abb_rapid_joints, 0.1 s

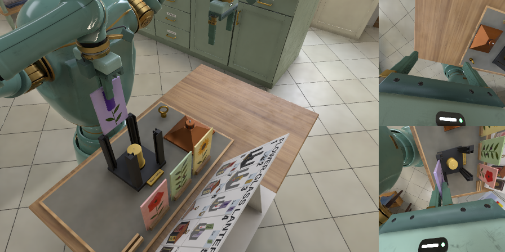R joints 141 44 -89 118 -97 125 -55, 377 -167 295, 1 -1 -100, 100 -2 1, 5. L joints 163 52 -128 107 164 -115 82, 446 293 284, 0 0 -100, 0 -100 0, 110. Torso joints 225. Base. Camera 837 -471 743, -37 56 -74, 82 57 2
T_ROB_R: MoveAbsJ [141.0,43.6,-88.6,118.2,-97.1,125.4,-54.7], vmax, fine, tool0;
T_ROB_R: g_MoveTo 4.6;
T_ROB_L: MoveAbsJ [163.0,52.1,-127.8,106.6,163.6,-115.4,82.2], vmax, fine, tool0;
T_ROB_L: g_MoveTo 110.0;
Set_torso [225.4];
Set_base [0.0,0.0,0.0];

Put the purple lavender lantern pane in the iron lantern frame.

T_ROB_R: MoveAbsJ [138.7,44.4,-88.5,120.5,-97.7,123.2,-52.3], vmax, fine, tool0;
T_ROB_R: g_MoveTo 0.0;
Set_base [0.1,0.1,0.0];
